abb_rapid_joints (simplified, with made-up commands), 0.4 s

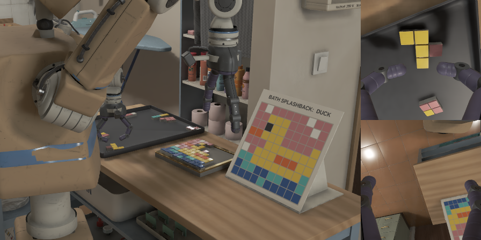R joints 155 29 -126 107 -77 51 66, 336 -268 358, 0 0 -100, 0 100 0, 126, tips 0 -74 146, 0 74 147. L joints 97 80 -118 107 -69 -5 116, 275 498 28, 0 0 -100, -100 -1 0, 39, tips 0 29 130, 0 -27 131. Torso joints 521. Base. Camera -92 -1208 688, 32 89 -32, 94 -34 1
T_ROB_R: MoveAbsJ [154.7,29.2,-126.1,107.4,-76.6,50.7,66.3], v10, fine, tool0;
T_ROB_R: g_MoveTo 126.1;
T_ROB_R: Set_thumb [0.0,-74.4,146.1];
T_ROB_R: Set_index [0.0,73.7,146.7];
T_ROB_L: MoveAbsJ [96.9,80.2,-117.7,106.8,-68.6,-5.2,116.0], v10, fine, tool0;
T_ROB_L: g_MoveTo 39.3;
T_ROB_L: Set_thumb [0.0,29.0,130.4];
T_ROB_L: Set_index [0.0,-27.0,131.0];
Set_torso [521.5];
Set_base [0.0,0.0,0.0];

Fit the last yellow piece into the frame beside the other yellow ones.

T_ROB_R: Set_index [0.0,73.6,146.8];
T_ROB_L: MoveAbsJ [97.0,80.6,-117.1,108.1,-69.4,-5.4,102.2], v20, fine, tool0;
T_ROB_L: g_MoveTo 45.9;
T_ROB_L: Set_thumb [0.0,32.0,130.3];
T_ROB_L: Set_index [0.0,-31.0,130.8];
Set_base [0.0,0.1,0.0];
